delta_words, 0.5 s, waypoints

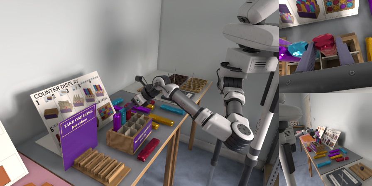R -37 468 885, -64 71 30, 44 2 90, 39. Base. Camera 633, 1 40 91, 100 -3 0

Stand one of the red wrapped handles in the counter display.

R right 1 down 6 open 15 B500500500
